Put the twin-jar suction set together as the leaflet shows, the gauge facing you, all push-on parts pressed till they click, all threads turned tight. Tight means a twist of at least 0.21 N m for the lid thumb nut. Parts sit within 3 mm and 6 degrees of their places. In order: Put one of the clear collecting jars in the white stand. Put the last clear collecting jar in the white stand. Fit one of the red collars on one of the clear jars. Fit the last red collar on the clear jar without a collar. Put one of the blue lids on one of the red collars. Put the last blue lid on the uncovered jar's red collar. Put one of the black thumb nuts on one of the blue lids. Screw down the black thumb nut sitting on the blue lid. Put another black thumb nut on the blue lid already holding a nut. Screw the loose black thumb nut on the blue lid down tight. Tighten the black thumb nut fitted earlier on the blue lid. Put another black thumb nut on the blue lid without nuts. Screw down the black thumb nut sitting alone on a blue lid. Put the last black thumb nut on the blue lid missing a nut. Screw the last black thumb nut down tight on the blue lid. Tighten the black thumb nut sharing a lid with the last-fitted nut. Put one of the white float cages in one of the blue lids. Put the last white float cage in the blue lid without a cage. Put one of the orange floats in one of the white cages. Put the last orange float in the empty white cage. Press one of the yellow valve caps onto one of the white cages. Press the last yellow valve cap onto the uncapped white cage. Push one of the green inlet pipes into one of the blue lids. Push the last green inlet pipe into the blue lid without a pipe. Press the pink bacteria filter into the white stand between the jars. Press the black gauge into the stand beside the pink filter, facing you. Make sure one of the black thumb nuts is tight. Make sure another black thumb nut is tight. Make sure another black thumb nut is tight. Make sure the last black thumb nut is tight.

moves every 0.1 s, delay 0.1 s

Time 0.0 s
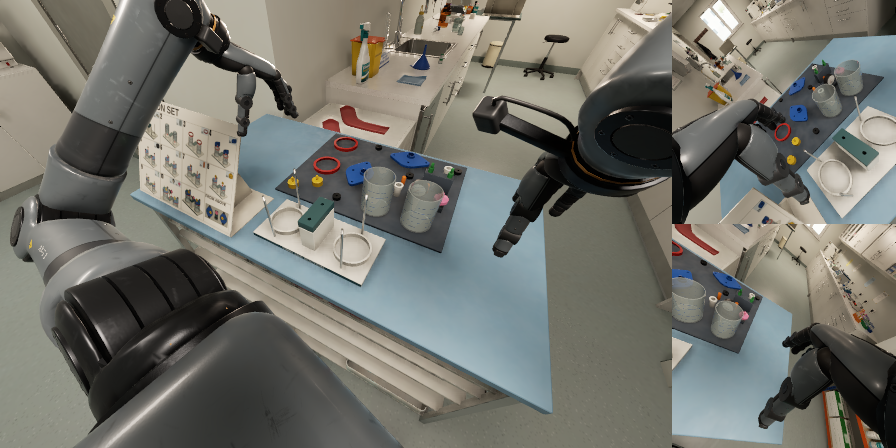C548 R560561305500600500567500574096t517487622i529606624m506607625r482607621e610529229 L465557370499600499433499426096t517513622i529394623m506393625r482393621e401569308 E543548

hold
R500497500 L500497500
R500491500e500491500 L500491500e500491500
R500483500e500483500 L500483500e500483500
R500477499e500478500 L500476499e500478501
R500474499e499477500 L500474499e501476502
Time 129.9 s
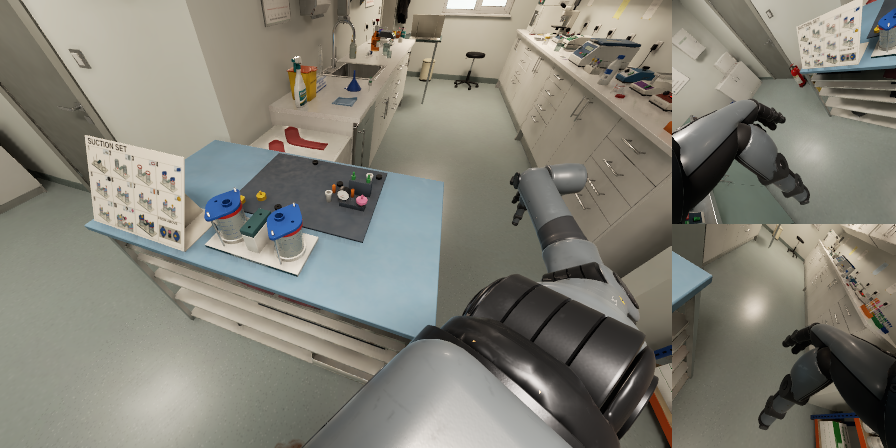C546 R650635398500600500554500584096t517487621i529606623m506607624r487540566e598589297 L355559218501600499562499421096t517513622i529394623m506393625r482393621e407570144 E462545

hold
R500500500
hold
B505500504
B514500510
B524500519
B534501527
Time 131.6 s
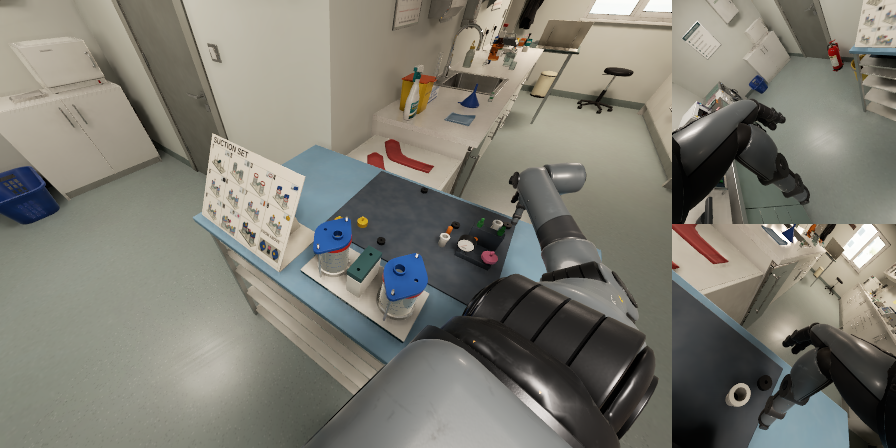C546 R649635398500600499554500584096t517487621i529606623m506607624r487540566e598589297 L355559218501600499562499421096t517513622i529394623m506393625r482393621e407570144 E462545

B556502538
R501500498 B550502534
L501499499 B542502530
B533501524
B524501515
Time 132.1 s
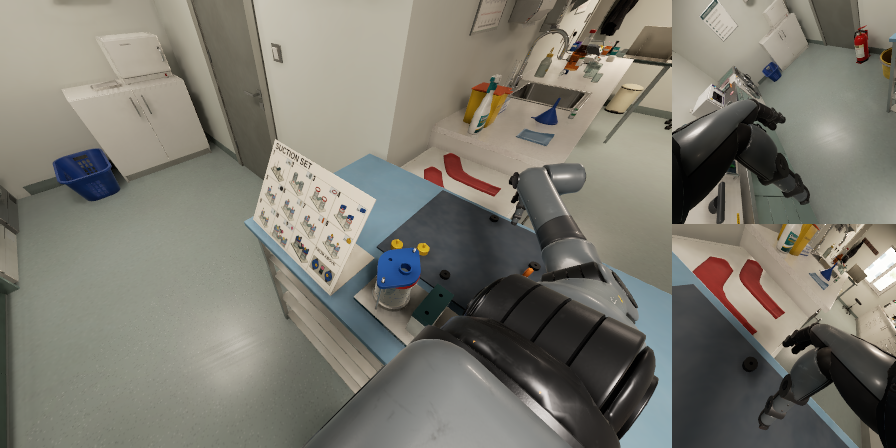C546 R650635398500600499554500584096t517487621i529606623m506607624r487540566e598589296 L356559218501600499562499421096t517513622i529394623m506393625r482393621e408570143 E462545

R503499496 L502499498 B515501508
hold
R503500498
hold
R500499500
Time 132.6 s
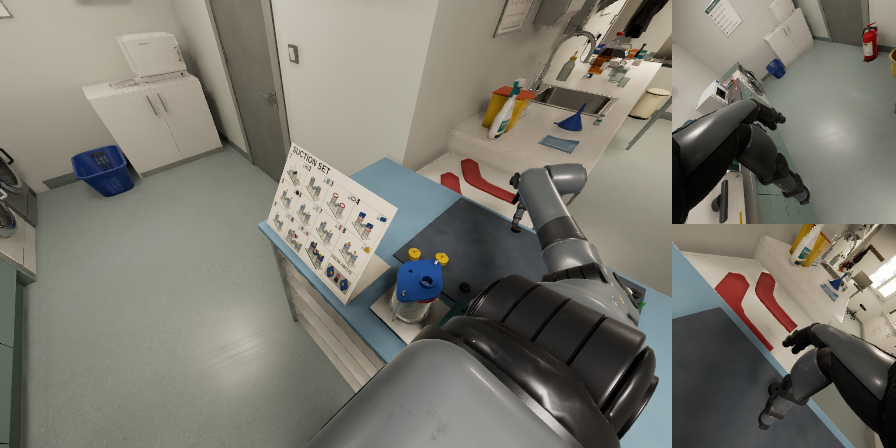C546 R650635398500600499554500584096t517487621i529606623m506607624r487540566e598589296 L355559218501600499562499421096t517513622i529394623m506393625r482393621e407570144 E462545

hold
hold
hold
hold
hold
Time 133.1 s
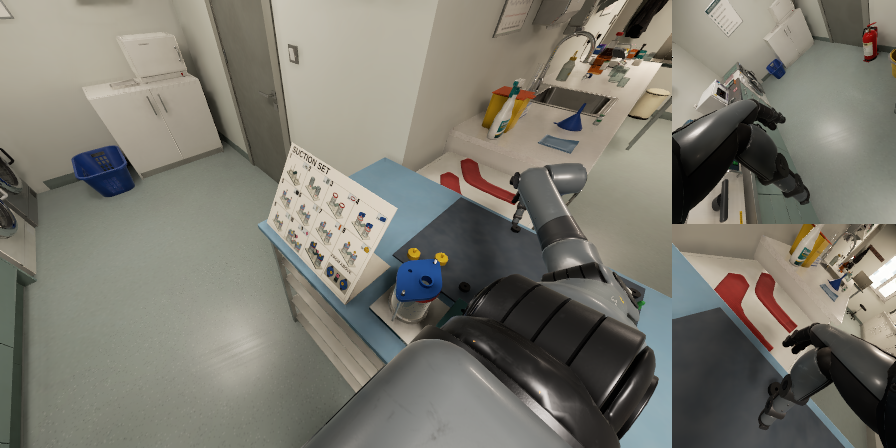C546 R650635398500600500554500584096t517487621i529606623m506607624r487540566e598589297 L355559218501600499562499421096t517513622i529394623m506393625r482393621e407570144 E462545

hold
B500500500
hold
R502500498t500507502i499492501m500496500
R508502493500501500500t500513502i499486501m500490500
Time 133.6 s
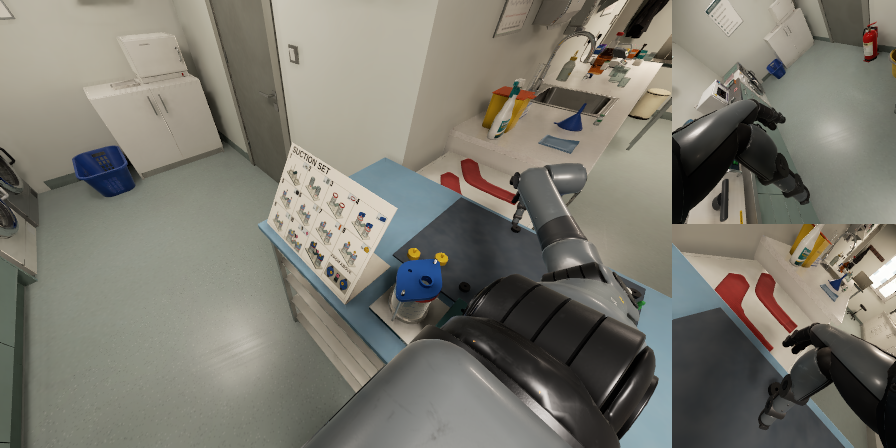C546 R650635398500600500554500584096t517487621i529606623m506607624r487540566e598589297 L355559218501600499562499421096t517513622i529394623m506393625r482393621e407570144 E462545

R513505489500502500500t500515502i498484501m500487500
R511509491i499486501m500487501
R507511494501501500500i499486500m500487500
R503507498i499488500m500488500
Rt500487498i500496500m500488500
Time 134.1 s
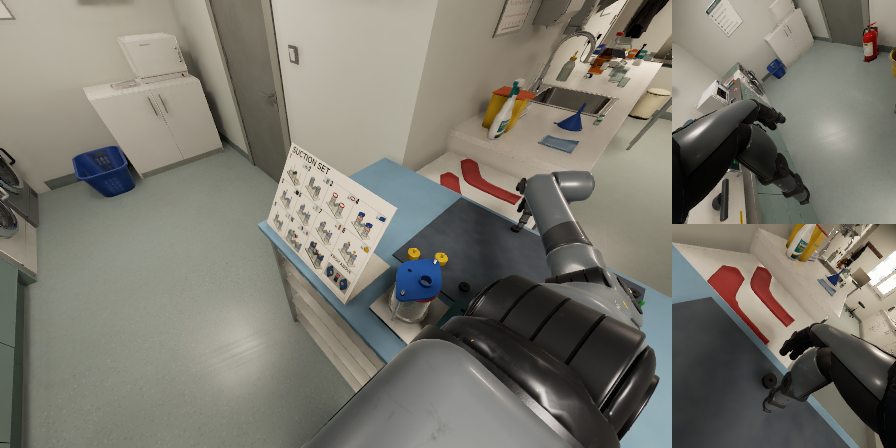C546 R654638395500600500555500583067t517504626i527585625m506590625r487540566e598590295 L355559218501600499562499421096t517513622i529394623m506393625r482393621e407570144 E462545

Rt500489499i500499500m500493500
Rt500504500i500498500m500499500
Rt500504500i500497500m500498500
Rt500509500i500497500m500496500
Rt500509499m500496500
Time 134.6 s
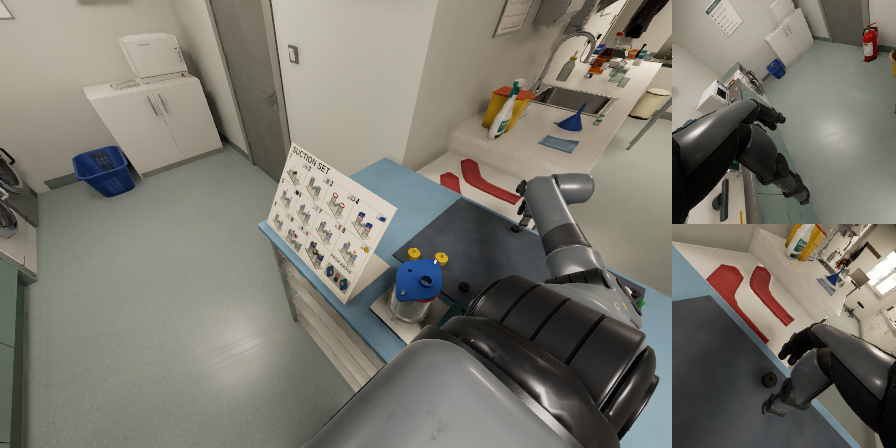C546 R655639394500600500556499583062t517501624i526578625m506580624r487540566e598590295 L355559218501600499562499421096t517513622i529394623m506393625r482393621e407570144 E462545

Rt500510500
Rt500511500
R500501500t500502500i500498500m500498500
R501505500t500507499i500495499m500496499r500500498
R502510501499500500500t500503500i500501500m500501500r500500501
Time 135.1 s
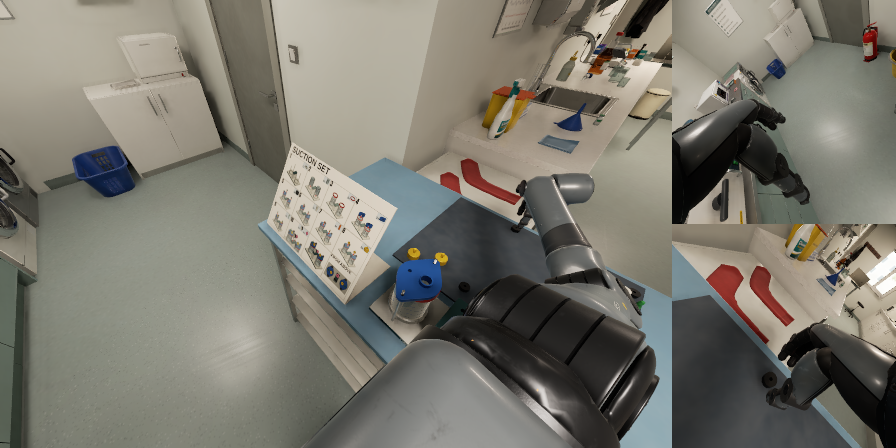C546 R655639394500600500556499583047t517512624i526576625m506576624r487540566e598590295 L355559218501600499562499421096t517513622i529394623m506393625r482393621e407570144 E462545

R502512501t500501500i500501500m500501500r500500501
R502511501t500502500i500503500
R501511500i500501500
R500511501
R500512500
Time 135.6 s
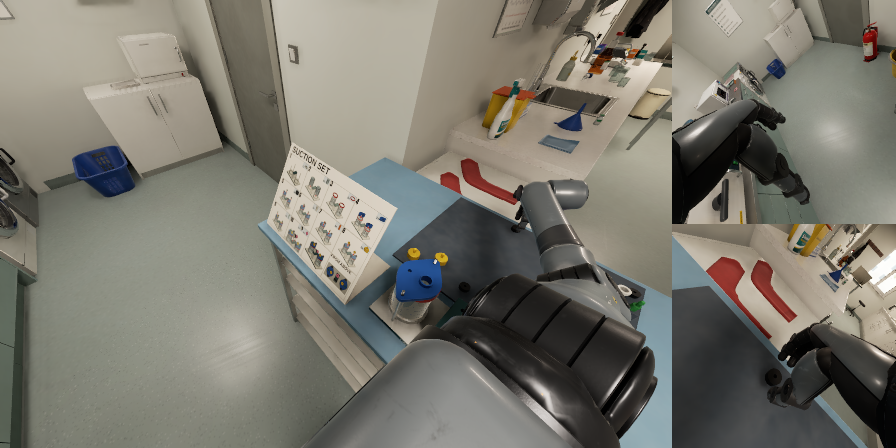C546 R656645395500600500556500583043t517516623i526576624m506576624r487540567e597591297 L355559218501600499562499421096t517513622i529394623m506393625r482393621e407570144 E462545

R500512500
R500512500
R500511500
R500507499
hold
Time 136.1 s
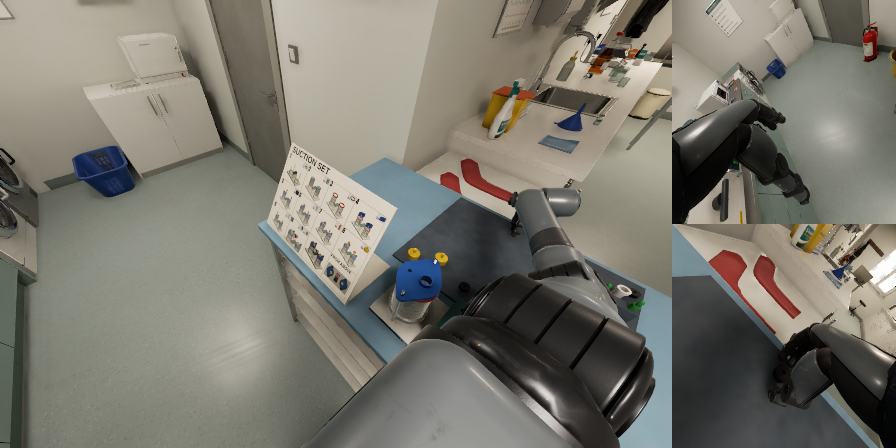C546 R656651395500600500556500583043t517517623i526576624m506576624r487540567e595592300 L355559218501600499562499421096t517513622i529394623m506393625r482393621e407570144 E462545

Rt500501500
hold
R500502500t500503500i500497500m500497500
R500501499t500504500i500496500m500496500
R500500499m500496500
R500499499t500504500i500495500m500496500
Rt500504500i500496500m500496500
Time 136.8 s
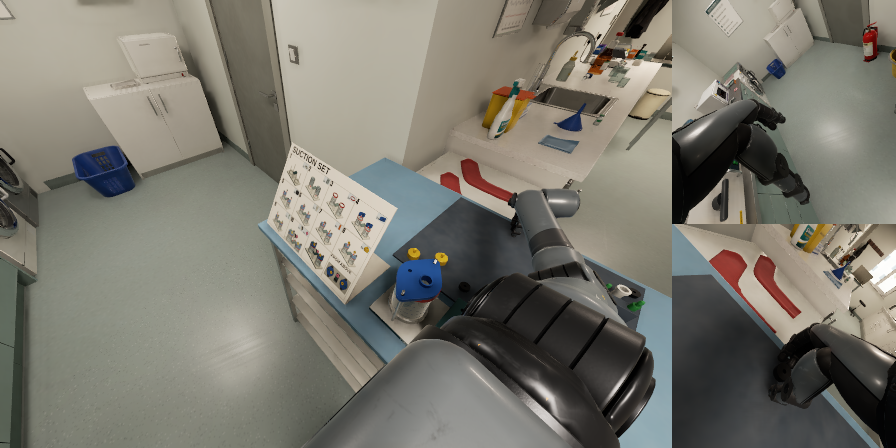C546 R656651395500600500556500583037t517519623i526574624m506572624r487540567e595592299 L355559218501600499562499421096t517513622i529394623m506393625r482393621e407570144 E462545

Rt500504500i500496500m500496500
Rt500504500i500496500m500496500
Rt500504500i500496500m500496500
Rt500504500i500496500m500496500
R500500500t500504500i500496500m500496500
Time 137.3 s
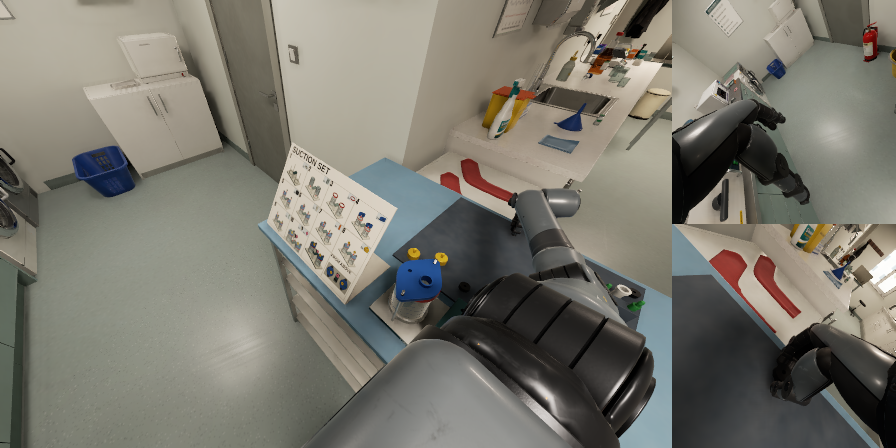C546 R655651394500600500556500583025t517525623i525567625m506566624r487540567e595592299 L355559218501600499562499421096t517513622i529394623m506393625r482393621e407570144 E462545

Rt500501500i500495500m500496500
Rt500502500i500499500m500499500
Rt500509498i500497499m500497499r500500498
Rt501516496i500495498m500495497r500500497
R500499500i499493498m500494497
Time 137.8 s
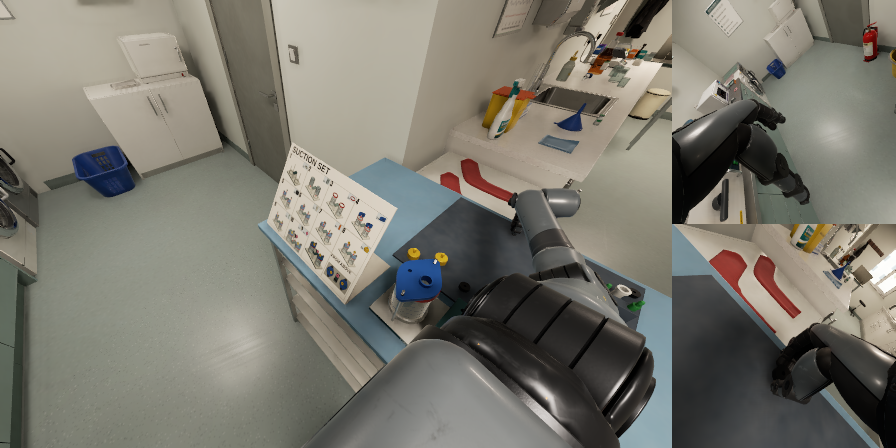C546 R655651394500600500556500583020t517527624i525565625m506564625r487540566e595592299 L355559218501600499562499421096t517513622i529394623m506393625r482393621e407570144 E462545

R500497500t502516496i499491498m500492497r500500497
R500496500t502515496r500500497
Rr500500497
Rr500500497
hold
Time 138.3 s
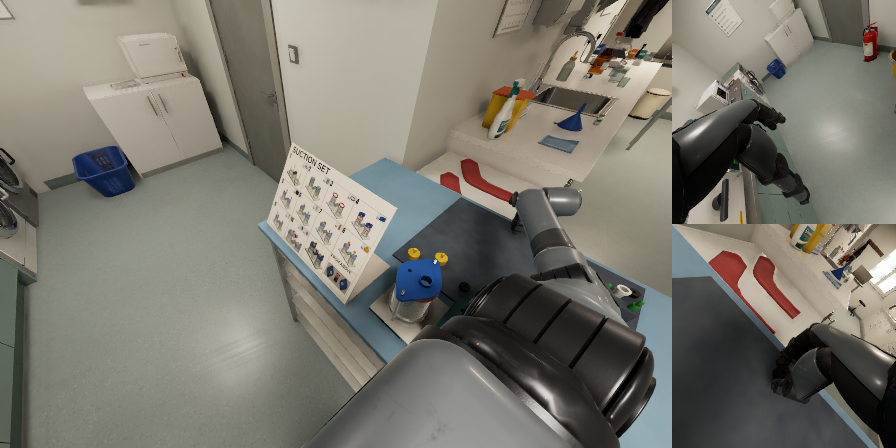C546 R655650394500600500556500583019t517528623i525564625m506563624r487540561e595592299 L355559218501600499562499421096t517513622i529394623m506393625r482393621e407570144 E462545

Rr500501497
R500499500
R500496500e501496500 L500497500e500497500
R500491500r500501498e500491500 L500492500e500492500
R500486500e500485501 L500486500e500486500
R499482500e500481501 L500482500e500481500
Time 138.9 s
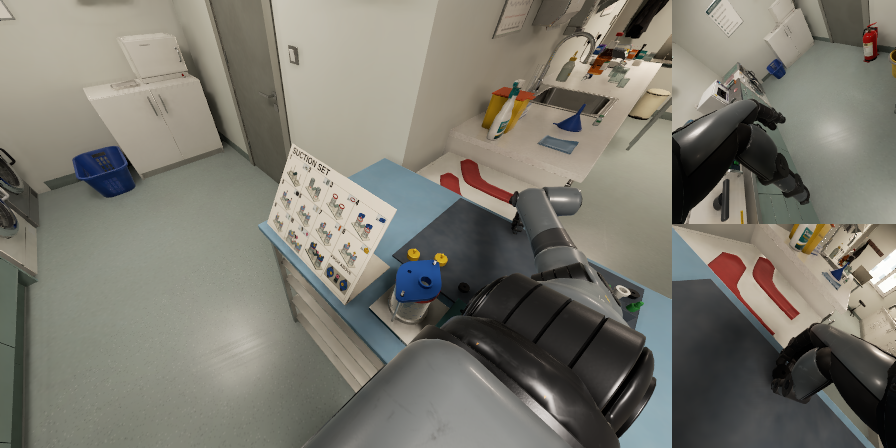C546 R656650394500600500556500583019t517528623i525564625m506563624r487541558e596592298 L355559218501600499562499421096t517513622i529394623m506393625r482393621e407570144 E462545

R500477500e500478500 L500477500e500478500
R500473500e501477499 L500473499e498475501
R500473499e502477498 L500473499e498475501
R500476499e501478500 L500476500e499477500
R500478500e500478500 L500477500e499477500
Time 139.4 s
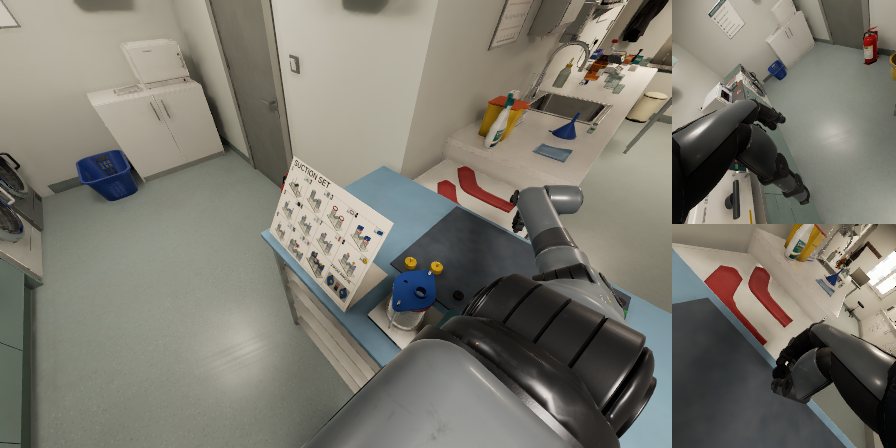C546 R655648394500600500555500583019t517528623i525564625m506563624r487542556e596591298 L355557218501600499562499422096t517513622i529394623m506393625r482393621e406569145 E462545

R500480500e500479501 L500480500e500479500
R500480500e500479501 L500480500e500480500
R500479500e500479500 L500479500e500479500
R500478500e501479500 L500478500e500478500
R500480499e500480500 L500480500e500480500
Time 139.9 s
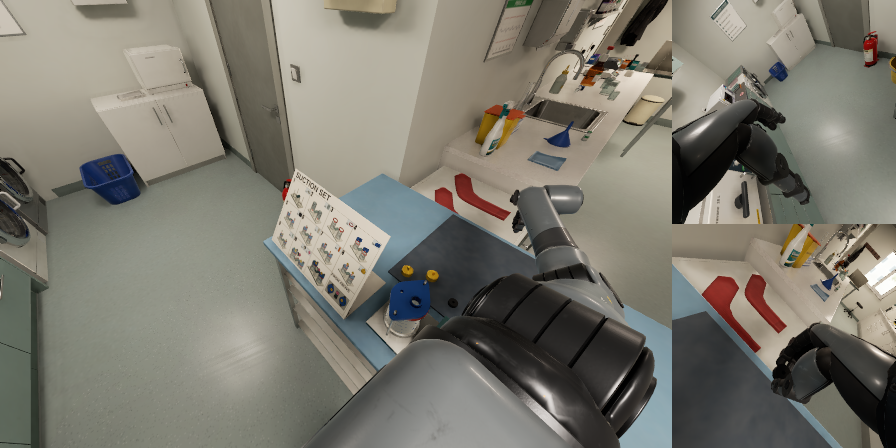C546 R655648395500600500556500583019t517528623i525564625m506563624r487542556e596591298 L355557218501600499562499421096t517513622i529394623m506393625r482393621e406569145 E462545

R500480499e500479501 L500480500e500480500
R500479500e500478501 L500479500e500479500
R500478500e500478501 L500478500e500478500
R500478500e500478501 L500478500e500478500
R500479500e500478500 L500479500e500478500
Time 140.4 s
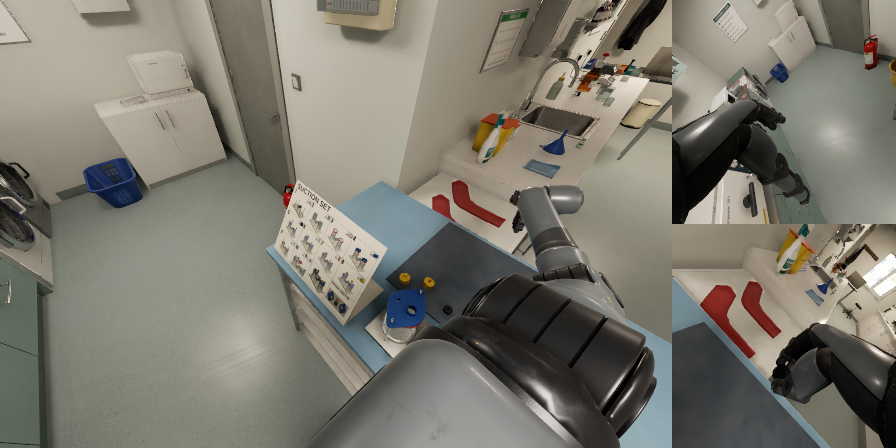C546 R655648394500600500556500583019t517528623i525564625m506563624r487542556e596591298 L355557218501600499562499421096t517513622i529394623m506393625r482393621e406569145 E462545

R500479500e500478500 L500480500e500479500
R500480500e500479501 L500480500e501479499
R500483500e499480501 L500483500e502481499
R500488500e499484502 L500488500e502486499
R499493500e499491501 L500494500e501493499
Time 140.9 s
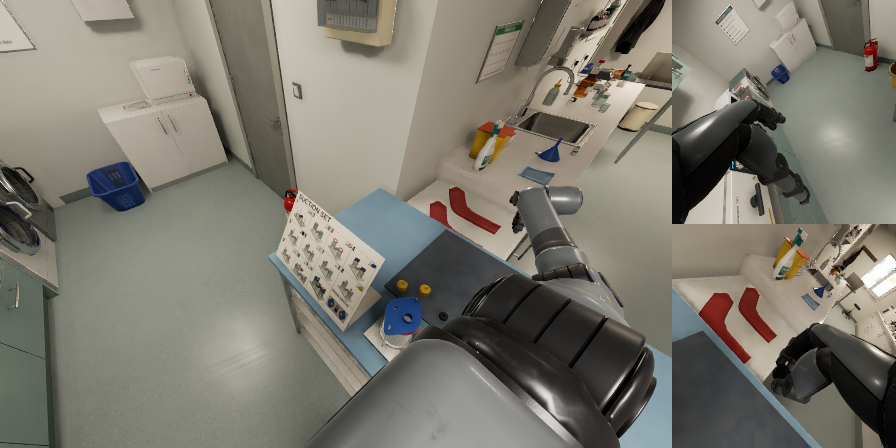C546 R655649394500600500556500583019t517528623i525564625m506563624r487542556e596591298 L355558218501600499562499421096t517513622i529394623m506393625r482393621e407570144 E462545

Re500498500
R500499500
hold
hold
hold
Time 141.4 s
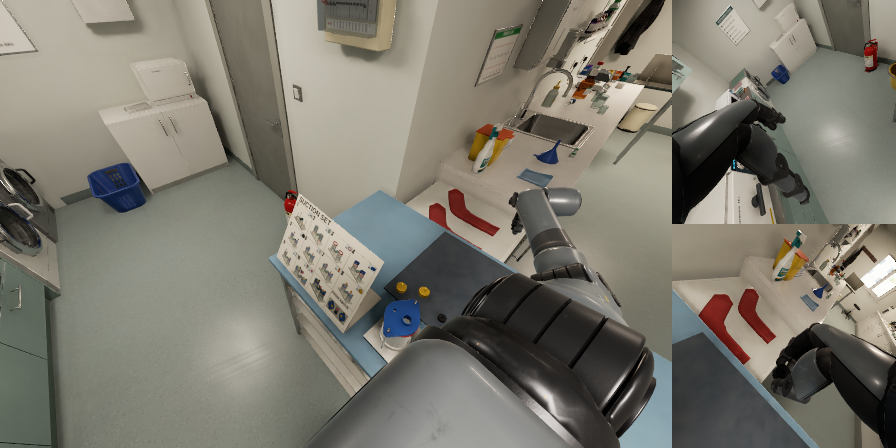C546 R655650394500600500556500583019t517528623i525564625m506563624r487542556e595592298 L355559218501600499562499421096t517513622i529394623m506393625r482393621e407570144 E462545

B497500497
B488500488
B475501474
R504499496 B462501460
L507496494 B451502450
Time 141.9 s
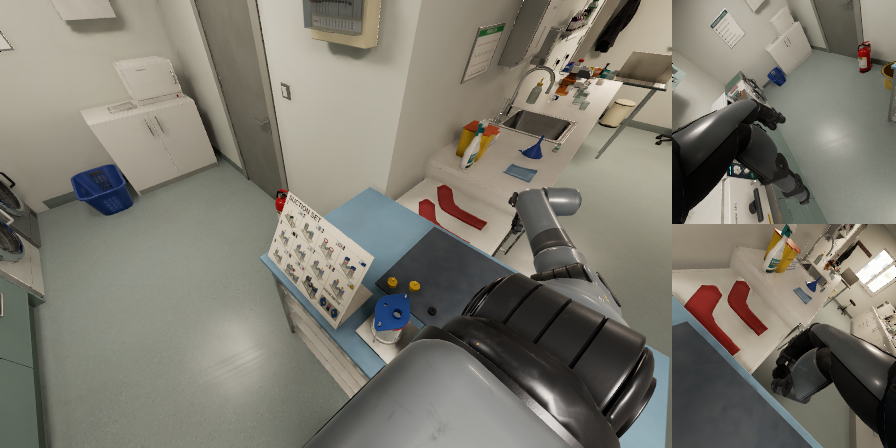C546 R656650394501600499556500583019t517528623i525564625m506563624r487542556e595592300 L356560218501600499562498421096t517513622i529394623m506393625r482393621e409570142 E462545

R506499494 L507496494 B443503444
R504499495 B439503439
B438503440
B441503442
B445503445
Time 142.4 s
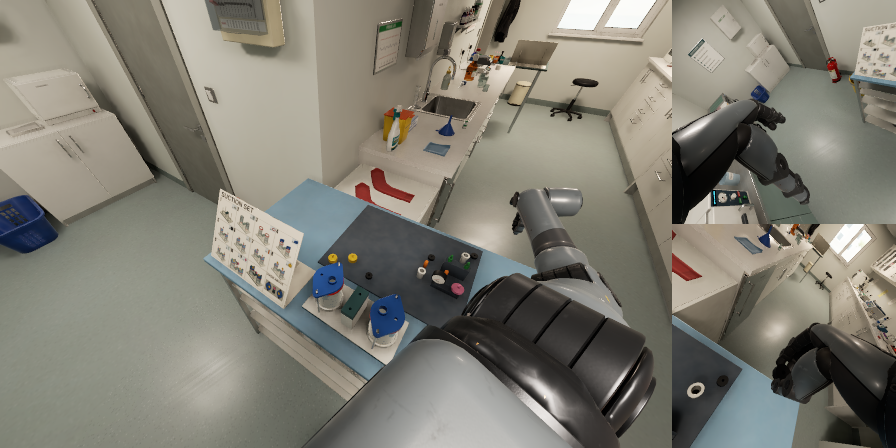C546 R655650394500600500556500583019t517528623i525564625m506563624r487542556e590592303 L355558218500600499562499422096t517513622i529394623m506393625r482393621e405570145 E462545

B453502454
B464501466
B477501478
R495500504 L495502503 B490500490
R493500506 L493503504
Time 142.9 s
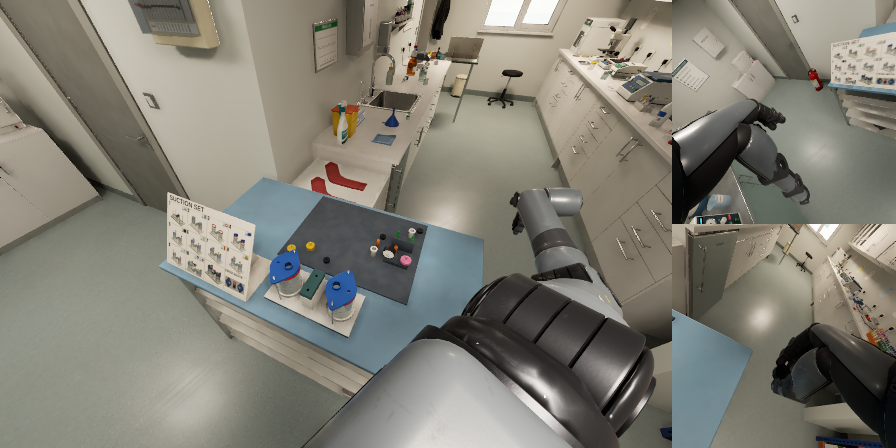C545 R655650395500600500556500583019t517528623i525564625m506563624r487542556e593592301 L355558219500600500562500421096t517513622i529394623m506393625r482393621e405570146 E462545

hold
hold
hold
hold
hold
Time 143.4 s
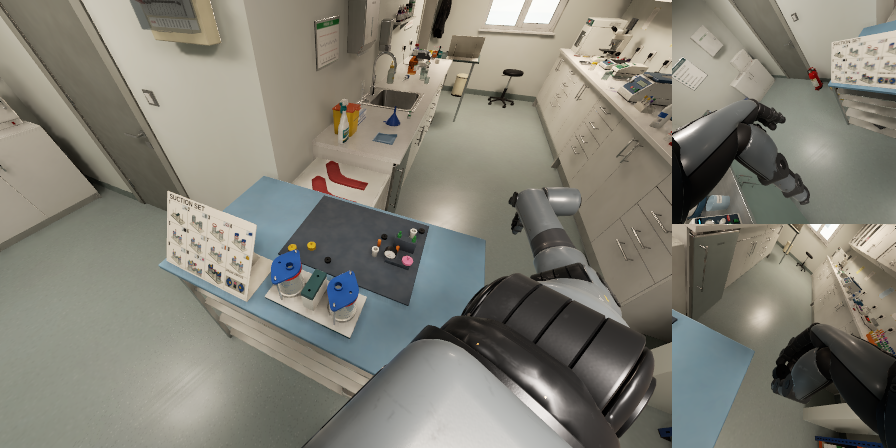C546 R655650394500600500556500583019t517528623i525564625m506563624r487542556e596592298 L355559218501600499562499421096t517513622i529394623m506393625r482393621e407570144 E462545

hold
hold
hold
R485500497500494500500
R470499492500487500500
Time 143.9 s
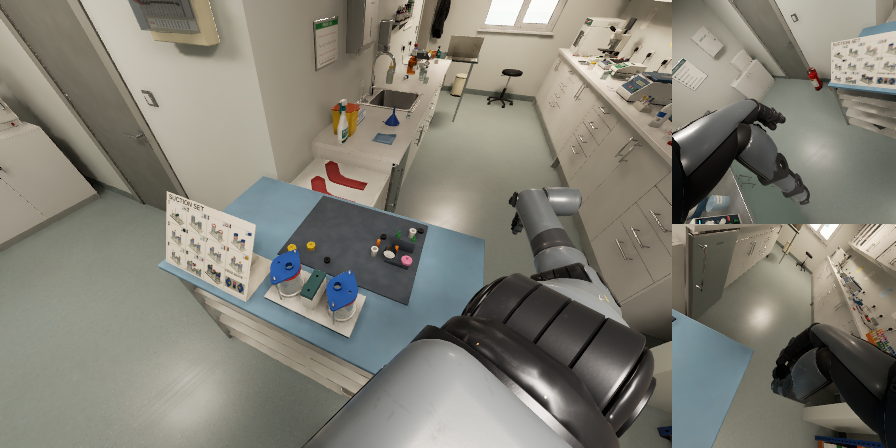C546 R655650394500600500555500584019t517528623i525564625m506563624r487542556e596592298 L355559218501600499562499421096t517513622i529394623m506393625r482393621e408570144 E462545

R460499487500482500500
R452499487500479500500
R448499488500478501500
R447499489500478501500
R448500489499478501500
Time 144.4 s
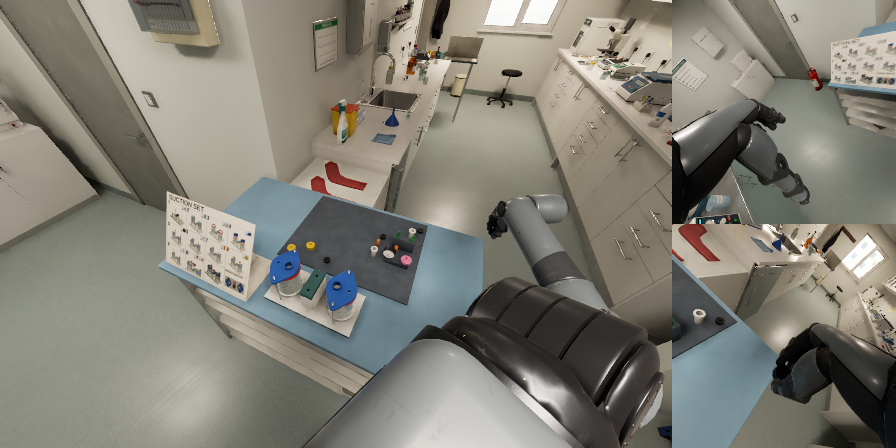C546 R630649389501600500522499598019t517528623i525564625m506563624r487542556e598598282 L355559218501600499562499421096t517513622i529394623m506393625r482393621e407570145 E462545

R449501488499478501500
R449501487500477501500
R448500487500477501500
R447500487499478501500
R447500488499478501500
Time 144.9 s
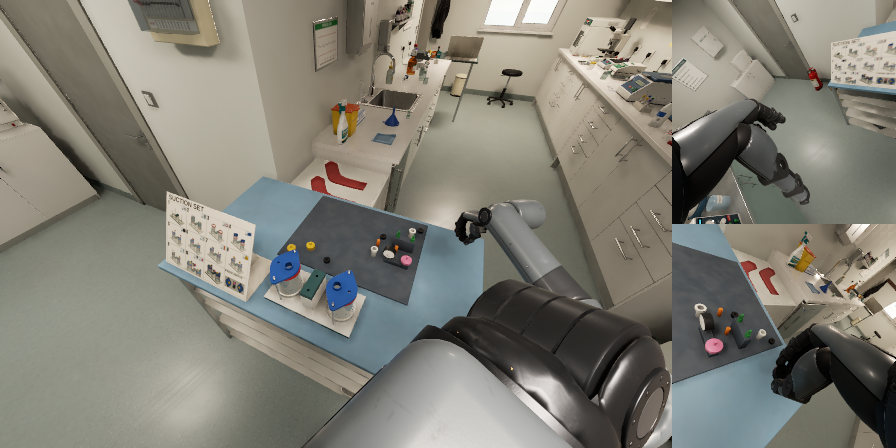C546 R602649382501600501481500598019t517528623i525564625m506563624r487542556e599599271 L355559218500600499562499421096t517513622i529394623m506393625r482393621e407570145 E462545

R448501488499477501500
R448501488500477501500
R448501488500478501500
R448501488499478501500
R448501488499477500500
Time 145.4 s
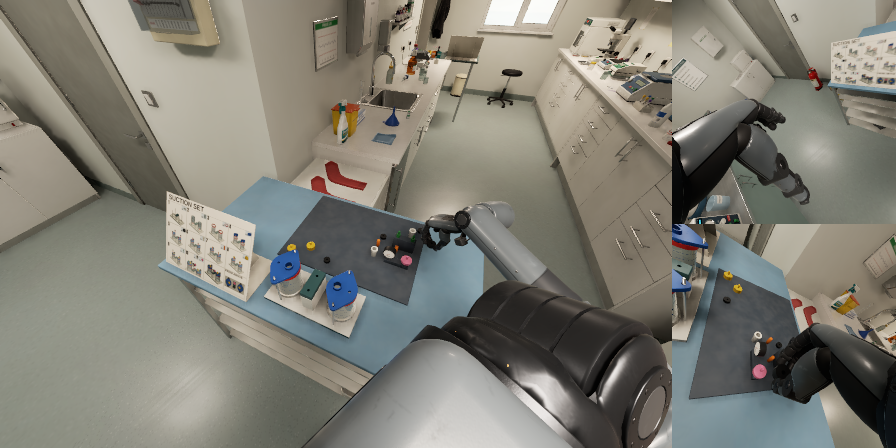C546 R574650375501600500442500582019t517528623i525564625m506563624r487542556e600598269 L355559218501600499562499421096t517513622i529394623m506393625r482393621e407570144 E462545

R449501488500478500500
R448501488500478501500
R448501488499478501500
R449502489499478501500
R449502489500478500500
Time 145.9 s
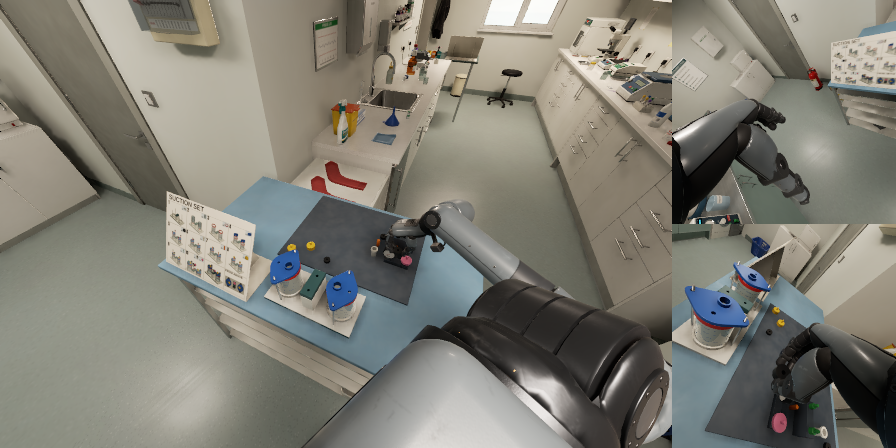C546 R546651369500600500414500551019t517528623i525564625m506563624r487542556e599598275 L355559218501600499562499421096t517513622i529394623m506393625r482393621e407570144 E462545

R449503488500478500500
R449504488500478501500
R451505489500479501500
R454507490500481500500
R467510492500485500500
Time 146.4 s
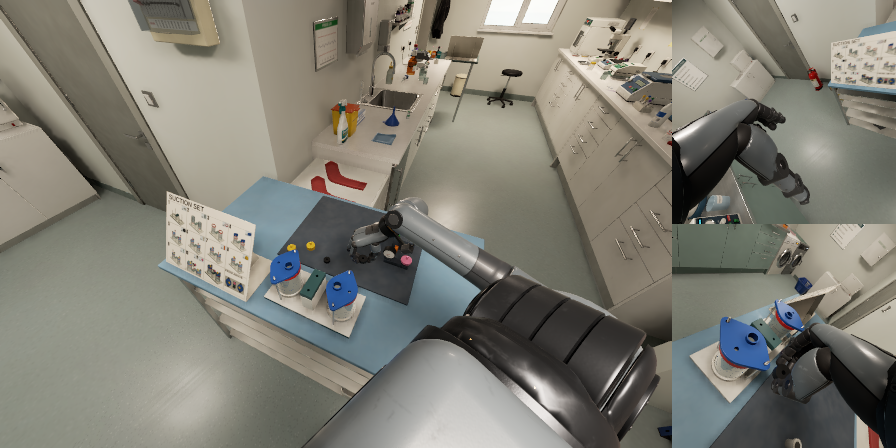C546 R518653363500600500401500512019t517528623i525564625m506563624r487542556e594600289 L355559218501600499562499421096t517513622i529394623m506393625r482393621e407570144 E462545

R479512495500490501500
R491508497500495501500
R498502499
hold
hold
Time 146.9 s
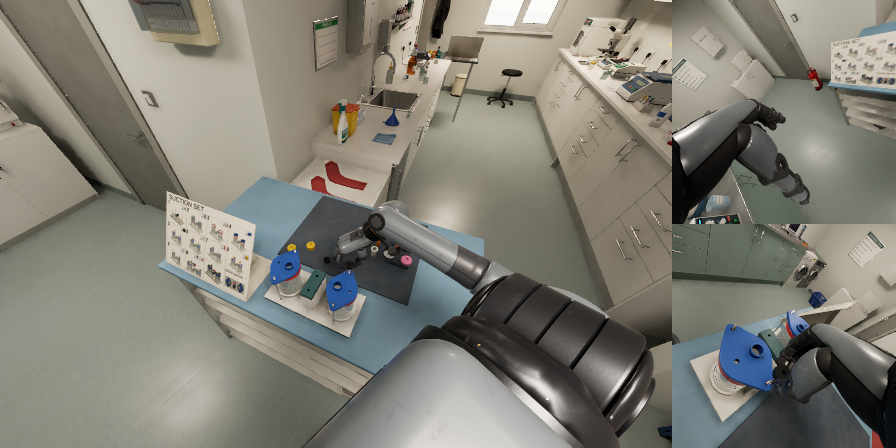C546 R510657361500600500400500499019t517528623i525564625m506563624r487542556e589602295 L355559218501600499562499421096t517513622i529394623m506393625r482393621e407570144 E462545

hold
R500502501
R501504501
R502505501
R502505500
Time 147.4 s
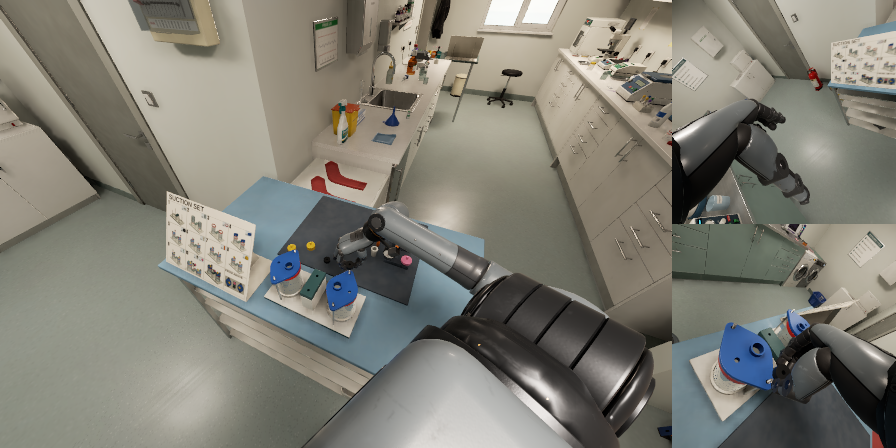C546 R511658361500600500400500500019t517528623i525564625m506563624r487542556e589602295 L355559218501600499562499421096t517513622i529394623m506393625r482393621e407570144 E462545

R501505500i499491497m500493498r500501500
R500505500
R500505500
R500505500
R500505500
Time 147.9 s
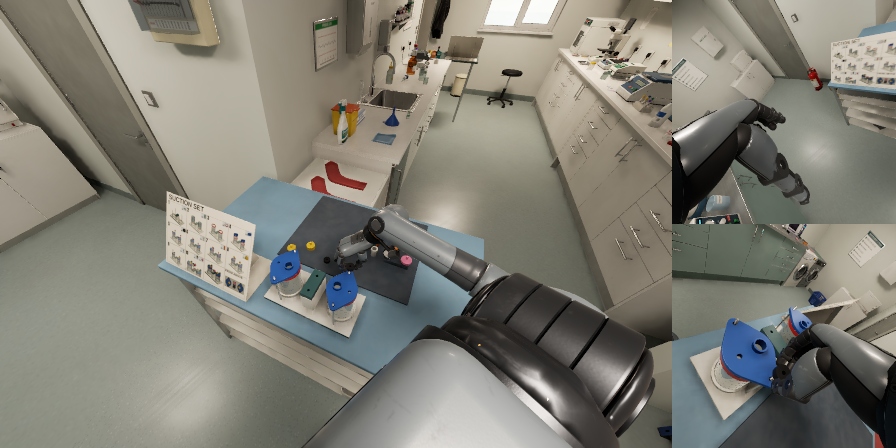C546 R511661361500600500400500500019t517528623i525564625m506563625r486543556e589603295 L355559218501600499562499421096t517513622i529394623m506393625r482393621e407570144 E462545

R500504500
R500504500
R500505500
R500505500
R500505500
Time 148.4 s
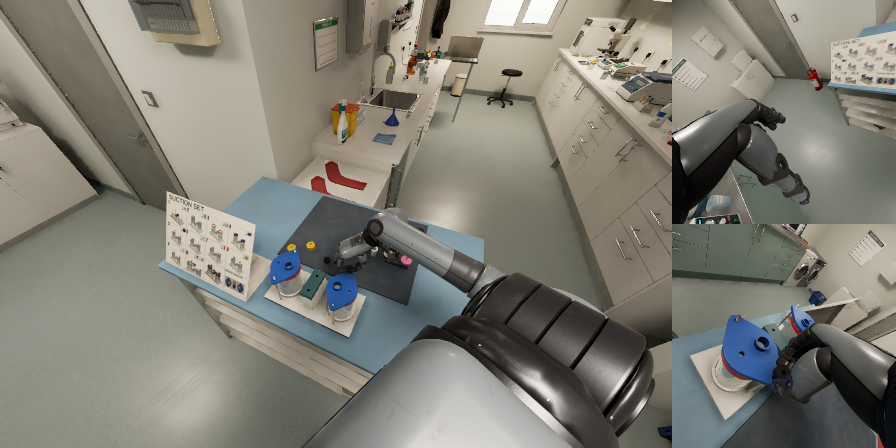C546 R511663361500600500400500500019t517528623i525564625m506563625r486543556e588603294 L355559218501600499562499421096t517513622i529394623m506393625r482393621e407570144 E462545

R500499500
hold
hold
hold
hold
